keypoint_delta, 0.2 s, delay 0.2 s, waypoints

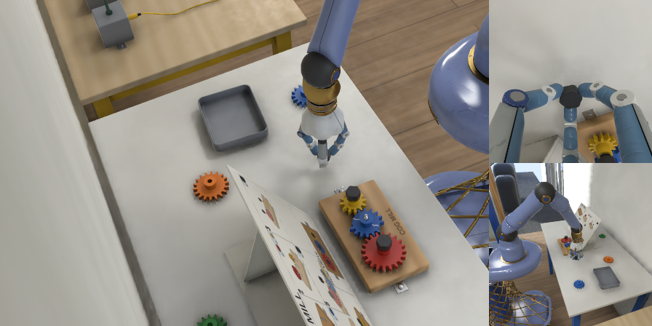R 27 1256 1021, -1 100 -1, 82 0 -57, 23, tips 0 -19 146, 17 10 146, -17 10 146. Base. Camera 1300, -9 78 62, 99 11 0

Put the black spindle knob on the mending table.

R500523499512500495487500508t500505498i495497498m506497498 B500500500
